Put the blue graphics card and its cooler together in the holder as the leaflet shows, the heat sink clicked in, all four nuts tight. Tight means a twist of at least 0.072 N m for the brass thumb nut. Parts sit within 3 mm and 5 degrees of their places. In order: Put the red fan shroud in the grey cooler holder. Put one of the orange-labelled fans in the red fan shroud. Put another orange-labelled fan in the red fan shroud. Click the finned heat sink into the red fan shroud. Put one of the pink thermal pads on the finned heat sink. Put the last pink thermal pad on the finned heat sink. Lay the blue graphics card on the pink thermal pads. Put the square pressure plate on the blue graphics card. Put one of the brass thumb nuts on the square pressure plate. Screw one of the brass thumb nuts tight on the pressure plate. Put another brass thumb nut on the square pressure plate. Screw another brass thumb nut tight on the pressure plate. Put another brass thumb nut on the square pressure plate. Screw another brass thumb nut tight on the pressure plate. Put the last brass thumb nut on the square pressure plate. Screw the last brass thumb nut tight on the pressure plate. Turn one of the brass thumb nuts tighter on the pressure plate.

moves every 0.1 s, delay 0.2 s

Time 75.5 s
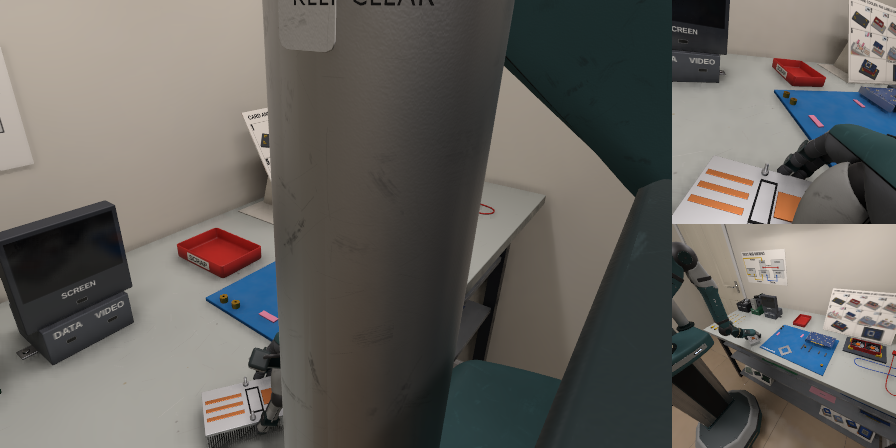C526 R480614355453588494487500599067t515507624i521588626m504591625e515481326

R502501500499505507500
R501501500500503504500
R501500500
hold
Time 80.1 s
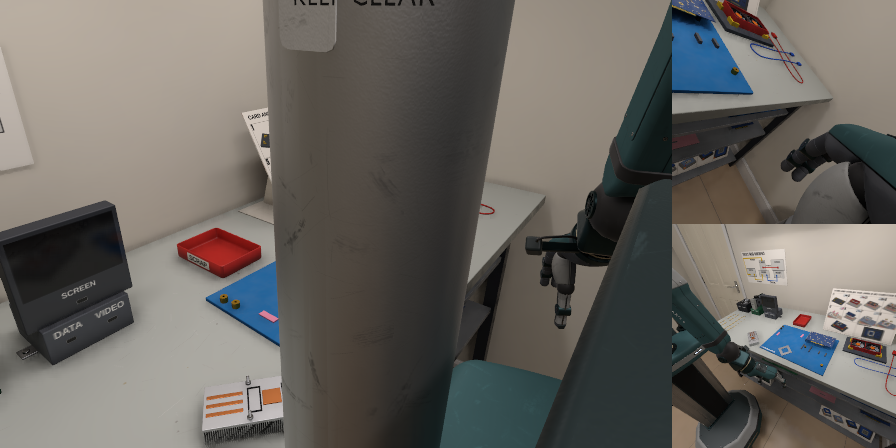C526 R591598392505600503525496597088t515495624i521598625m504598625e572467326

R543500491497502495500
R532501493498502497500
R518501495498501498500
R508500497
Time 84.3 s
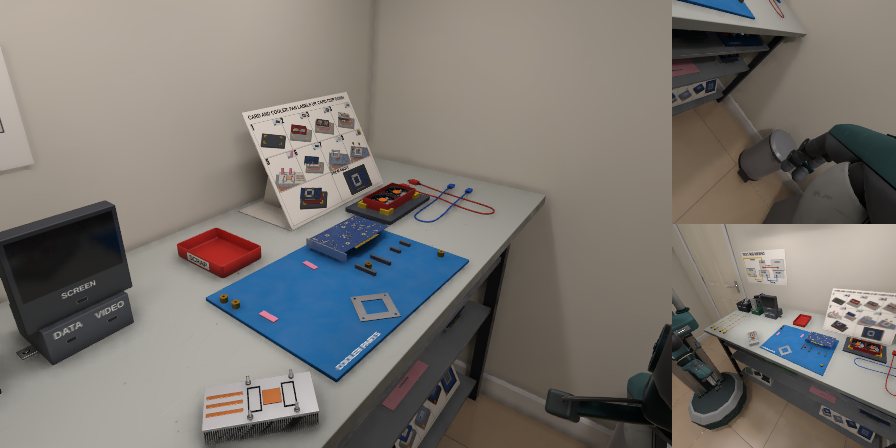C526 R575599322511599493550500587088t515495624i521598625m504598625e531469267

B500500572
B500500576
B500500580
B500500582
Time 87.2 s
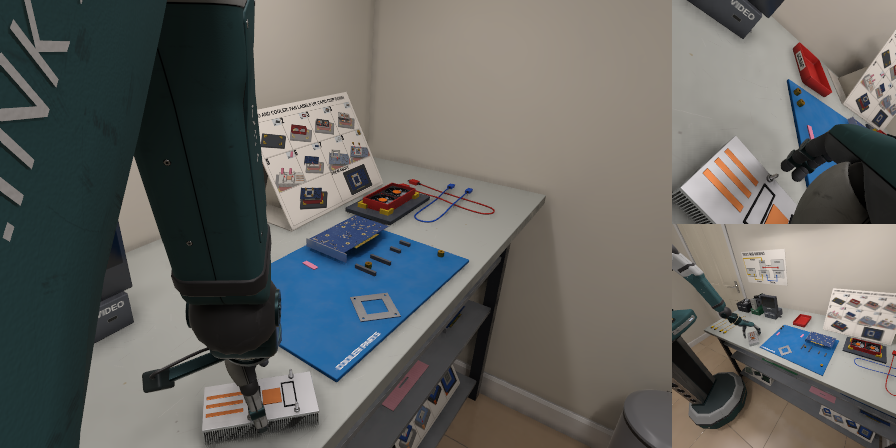C526 R479610355514599503477500597088t515495624i521598625m504598625e483476292

R500509500
hold
hold
hold
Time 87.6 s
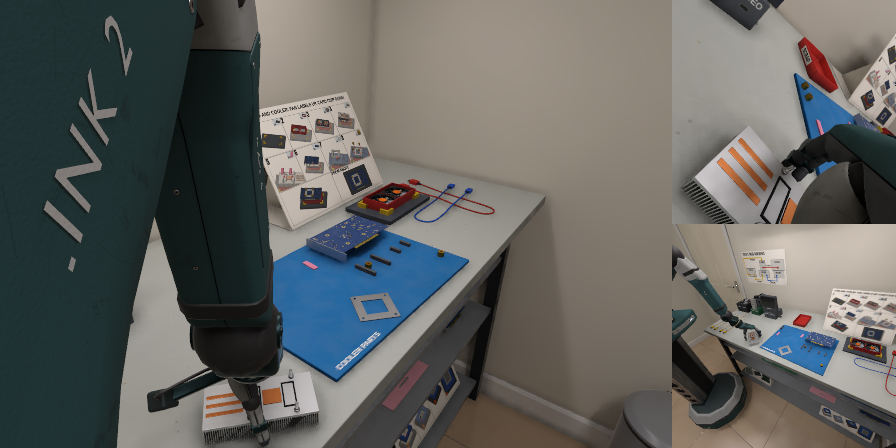C526 R479615355514599503477500597088t515495624i521598625m504598625e483480296

Rt500507500i500495500m500495500
hold
Rt500506500i500495500m500495500
Rt500506500i500496500m500495500
Rt500506500i500495500m500495500
Rt500506500m500495500
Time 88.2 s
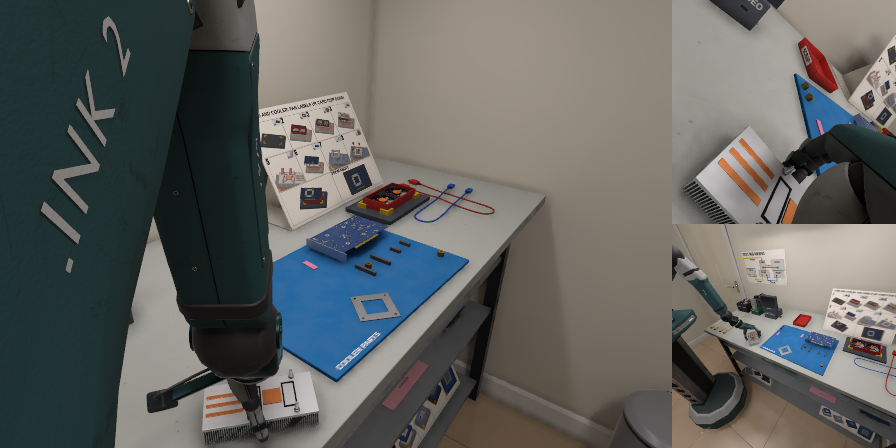C526 R479615355514599503477500597077t515502624i521593625m504594625e483480296

Rt500501500i500495500m500495500
Ri500495500m500495500
Rt500506500i500498500m500499500
Rt500518500i500492500m500496500
Rt501530497i499485499m500493499
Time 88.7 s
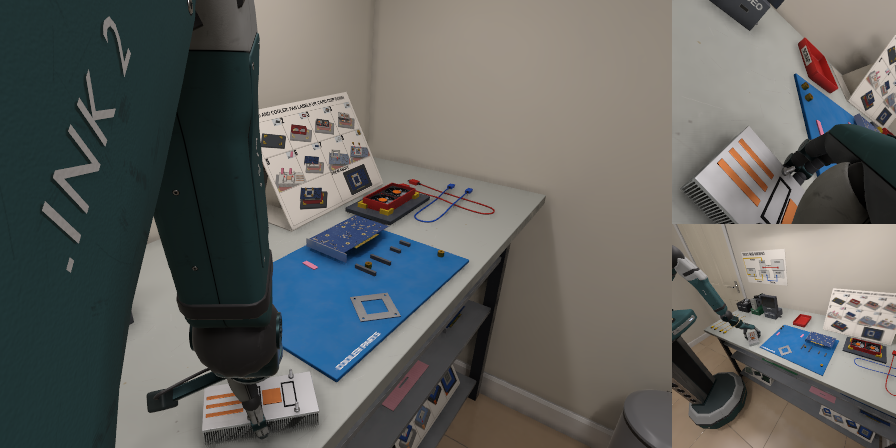C526 R479615355514599503477500597067t515505624i521587625m504587625e483480296

Rt502532496i499482499m500490499
Rt502531495i499480498m500489498
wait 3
R501500500499504503500t501526496i500484499m500491499
R501500500499507505500t501523497i500486499m500492499
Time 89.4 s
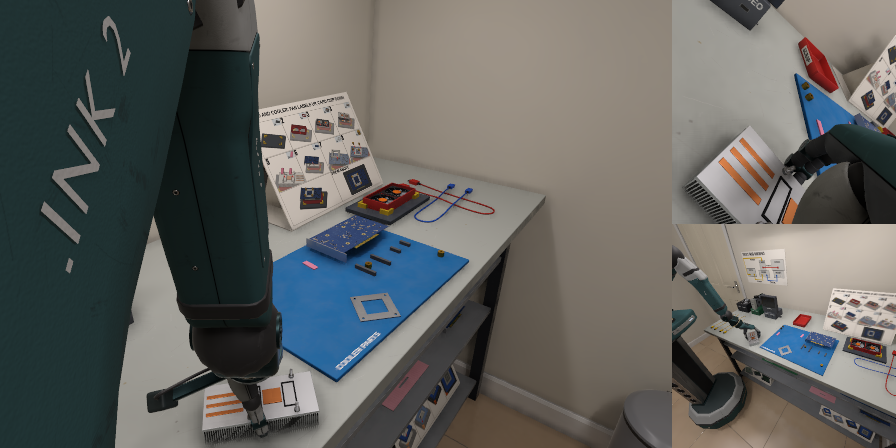C526 R479615355514599503477500597064t515508624i521587625m504587625e483480296

R502500501499510507500t502520498i500487500
R502499500499512508500t502519499i499489500m500493500
R503499500499513509500t502518499
R502500500500513509500t502517499i499490500m500494500
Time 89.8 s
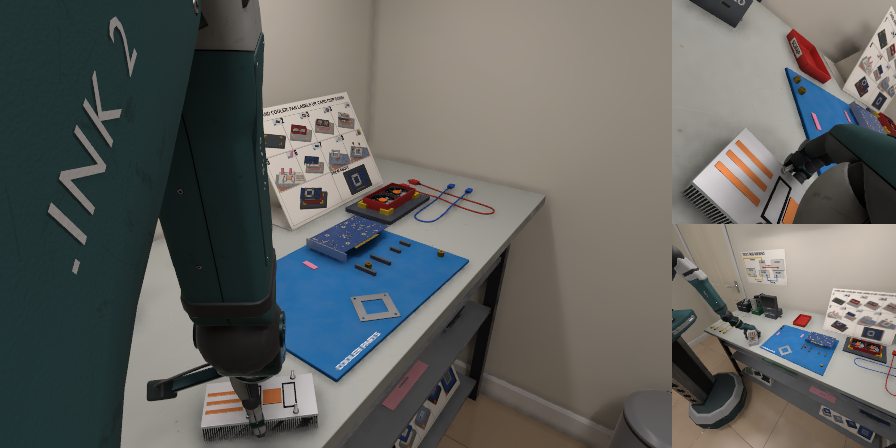C526 R479615355506600501488500599065t514508624i521587625m504588625e483480296

R502500500500512509500t502516499i500490500
R502500499500512508500
R502500499501512509500t502515499
R502500500501513509500i500491500
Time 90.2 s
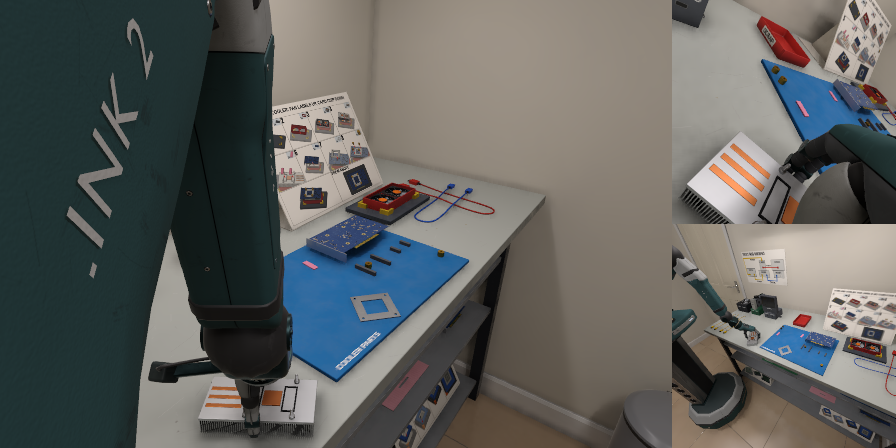C526 R479615355494600500506500600065t515508624i521587626m504588625e485480296

R502500500501513509500
R502500499502512509500
R502500498503512509500t502515499
R502500498503512509500
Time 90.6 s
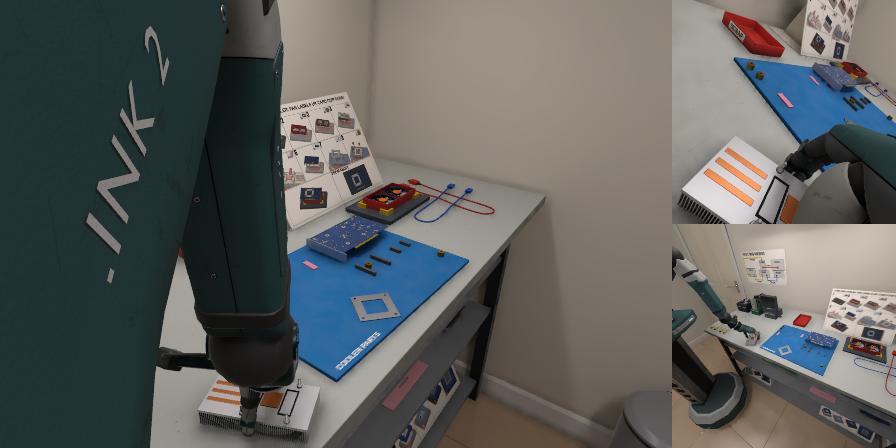C526 R479615355482598504524500597065t515508624i522587626m505588625e486480297

R502500499503512509500
R501500499504512509500
R501500498505511509500
R501500498505511509500
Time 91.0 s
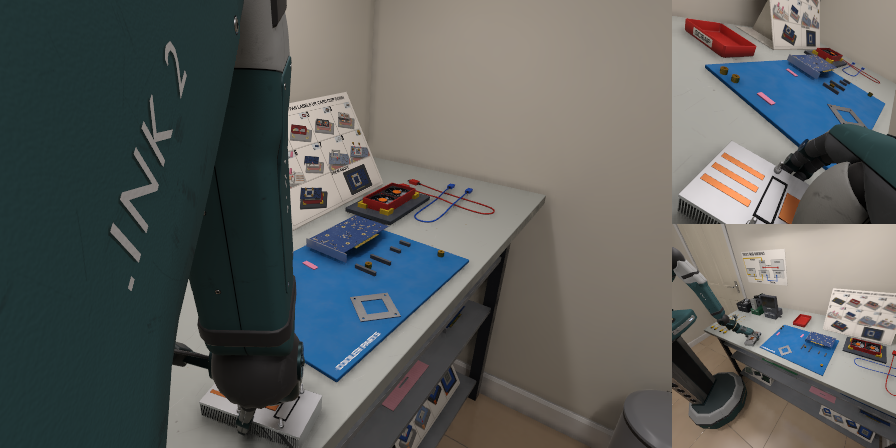C526 R480615355471595513540500592065t515508624i522587626m505588625e486481297

R501500498505511510500
R501501498506511510500
R501501498506510510500
R501501498506509509500
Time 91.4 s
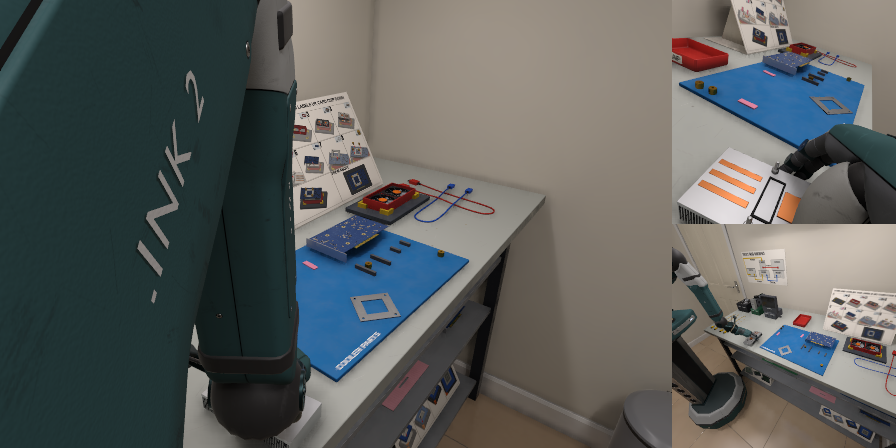C526 R480615355461589525554500584065t515508624i522587626m504588625e487483299

R501501498506507507500
R501501498505505506500
hold
hold
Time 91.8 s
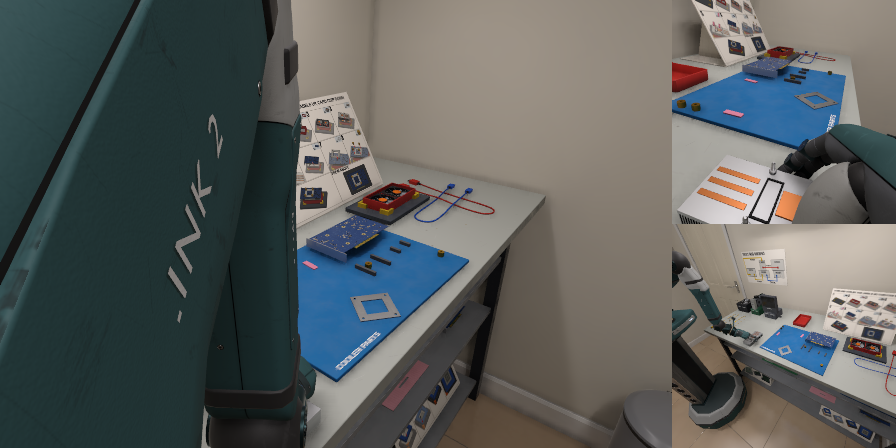C526 R480615355455581537563500578065t515508624i522587626m505588625e488487301

Rt503515499
hold
Rt502511500i499493500m500496500
Rt500504500i500498500m500499500
R500499500500501501500t499499500i500501500m500501500
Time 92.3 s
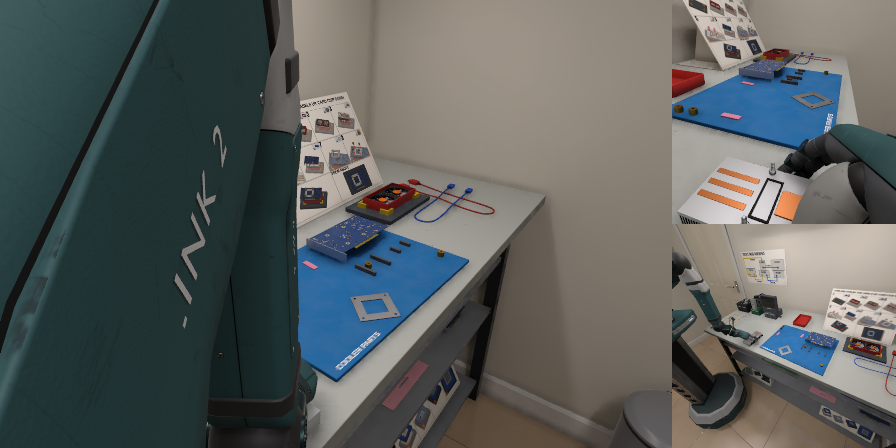C526 R480615355454580539564500577065t516508624i522587626m505588625e488488302

Rt499497500i500503500m500503500
Rt500495500i500505500m500505500
Rt500488500i500512500m500511500
Rt500490500i500508500m500508500
